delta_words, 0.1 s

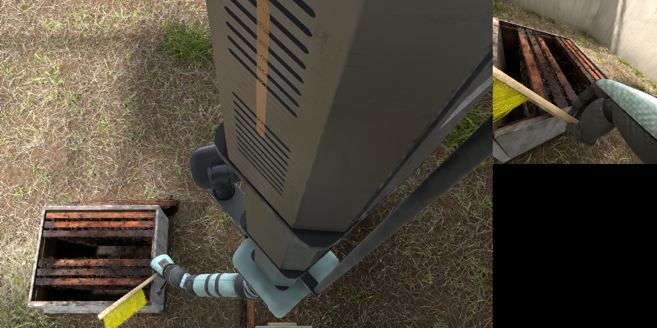R -395 1956 281, -15 98 -12, -66 0 75, 12, tips 15 32 124, 22 59 125, 5 58 125, -12 57 121, -30 56 109. Base. Camera 2261, -2 93 36, 100 2 0

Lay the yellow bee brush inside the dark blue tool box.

R right 1 up 26 tipaway 0 close 12t505536482i498479491m500489495r500496498l500498499 B500500500
